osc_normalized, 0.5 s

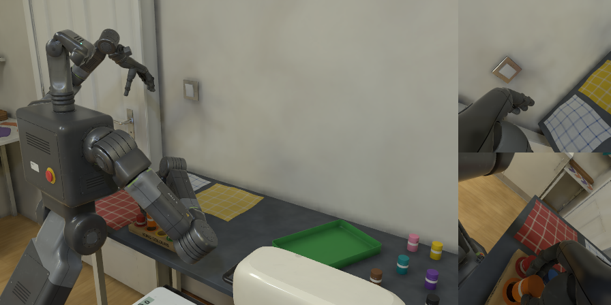R 224 -78 85, 0 0 -100, -9 100 0, 24, tips 15 26 124, 24 64 125, 6 67 125, -10 43 56, -22 42 51. L 419 202 444, 0 0 -100, -99 10 0, 96, tips 15 12 123, 21 -106 124, 4 -106 125, -13 -107 122, -28 -104 102. Base. Camera -624 -1225 831, 69 63 -35, 68 -74 0

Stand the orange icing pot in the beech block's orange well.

[-0.015, -0.002, -0.033, 0.012, 0.006, 0.000, 0.81, 0.000, 0.000, 0.000, 0.000, 0.000, 0.000, 0.000, 0.000, 0.000, 0.000, 0.000, 0.000, 0.000, 0.000, 0.000, 0.000, 0.000, 0.000, 0.000, 0.000, 0.000, -1.00, 0.000, 0.000, 0.000, 0.000, 0.000, 0.000, 0.000, 0.000, 0.000, 0.000, 0.000, 0.000, 0.000, 0.000, 0.000, 0.000, 0.000, 0.000]
